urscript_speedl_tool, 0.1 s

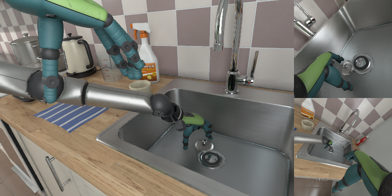R -90 89 251, 0 100 0, 82 0 57, 96, tips 15 -12 123, 21 106 124, 4 106 125, -13 107 122, -28 104 102. L 131 465 535, 12 99 3, -94 13 -32, 84, tips 15 3 125, 23 -97 127, 6 -95 125, -10 -40 66, -22 -39 60. Camera 1245, -5 45 89, 99 12 0

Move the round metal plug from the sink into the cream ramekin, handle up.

speedl(in_tool([0.000, 0.000, 0.000, 0.00, 0.00, 0.00]), a=5) # right
rq_move(0) # right
set_thumb([0.000, 0.000, 0.000]) # right
set_index([0.000, 0.000, 0.000]) # right
set_middle([0.000, 0.000, 0.000]) # right
set_ring([0.000, 0.000, 0.000]) # right
set_little([0.000, 0.000, 0.000]) # right
speedl(in_tool([0.000, 0.007, 0.033, 0.00, 0.00, 0.00]), a=5) # left
rq_move(30) # left
set_thumb([0.002, -0.022, -0.001]) # left
set_index([0.000, 0.000, 0.000]) # left
set_middle([0.000, 0.015, 0.000]) # left
set_ring([0.000, 0.000, 0.000]) # left
set_little([0.000, 0.000, 0.000]) # left
